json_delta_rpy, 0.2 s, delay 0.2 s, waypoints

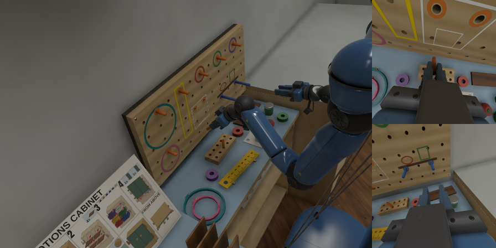R 428 -258 230, 96 -13 -23, -14 -99 -1, 25. L 600 52 201, 70 -2 -72, -2 -100 0, 11. Base. Camera 37 819 1016, 53 -56 -64, -80 -57 -17

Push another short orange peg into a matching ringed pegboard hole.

{"right": {"position": {"x": -0.3, "y": 0.0, "z": 0.1}, "rotation": {"roll": 0.2, "pitch": 0.0, "yaw": 0.1}}, "left": {"position": {"x": 0.6, "y": 10.3, "z": 49.3}, "rotation": {"roll": -1.6, "pitch": -32.9, "yaw": 1.1}, "grip": 0.00}, "base": {"forward": 0.5, "left": 0.0, "turn_left": 0.0}}
